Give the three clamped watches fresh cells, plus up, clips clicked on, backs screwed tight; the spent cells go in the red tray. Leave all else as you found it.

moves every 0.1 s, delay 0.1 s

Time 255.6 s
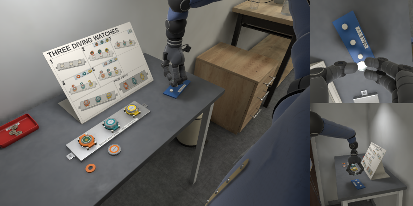C540 R514640449500600500543500410012t500481659i515516660m485517661e615524467

R463499462500515500500e452488501
R459498459500515500500e448486499
R459498459499514500500e448490498
R459498459499514501500e449494497
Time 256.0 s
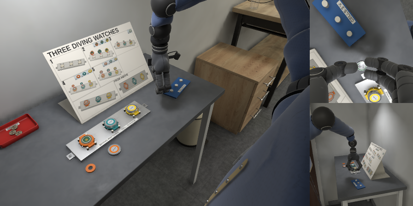C540 R498640434501600501522501402012t500481659i515516660m485517661e591517467

R460499460499515501500e449496495
R460499461500514501500e449496492
R460499460500514501500e449498490
R459498459499514501500e449499488
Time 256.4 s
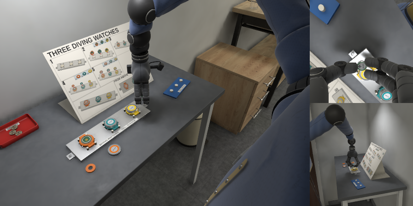C540 R481640417501600501501501400012t500481659i515516660m485517661e567514463

R460498459499515501500e450500487
R459498460499515501500e450501485
R460499460500514500500e450503483
R460499460500514500500e451504481
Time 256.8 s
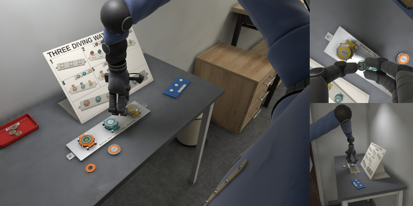C540 R463640401501600500479500402012t500481659i515516660m485517661e544513455

R460499460500515501500e453505480
R462499462500514501500e457505480
R466500465499514501500e462507481
R472503472499514501500
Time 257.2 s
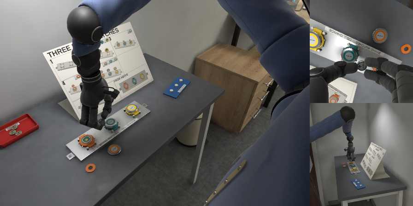C540 R446640385501600501459501409012t500481659i515516660m485517661e524515445

R479507478500514501500
R487512485500514501500
R491514491500514501500
R496513495500512500500
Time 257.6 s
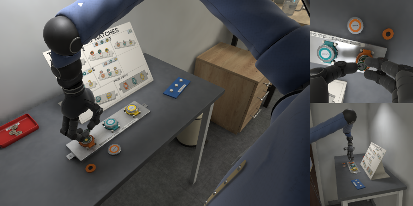C540 R438644377501600500440501420012t500481659i515516660m485517661e515520442

R498509497500508500500
R500504498500504501500
hold
hold
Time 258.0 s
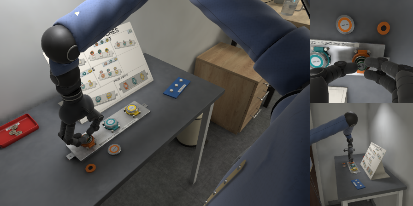C540 R437648376500600500432500427012t500481659i515516660m485517661e514523443

R500499498500500500500
hold
R500502499
R500504500
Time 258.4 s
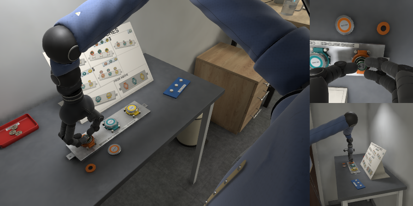C540 R437649376500600500432500427012t500481659i515516660m485517661e513523443

R500504499
R499503499
hold
R499500498
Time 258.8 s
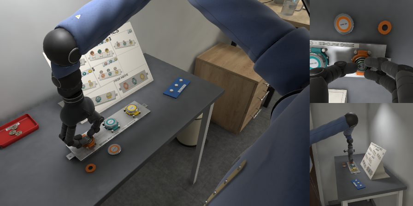C540 R437650376500600500432500427012t500481659i515516660m485517660e513524443

hold
R500500498
R501500498
hold
R501500499
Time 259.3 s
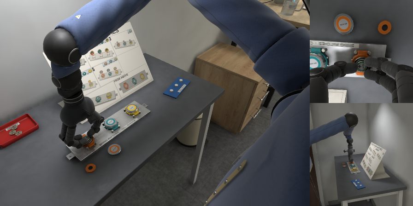C540 R437650376500600500432500427012t500481659i515515660m485517660e513524443

R501500500
R500500500e500499500
hold
hold
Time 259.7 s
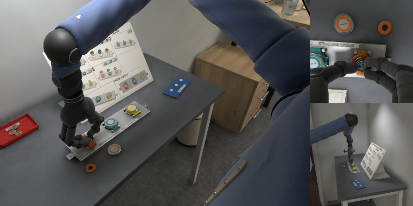C540 R437650376500600500432500426012t500481659i515516660m485517660e513523443

R500500499
R500501499
hold
hold
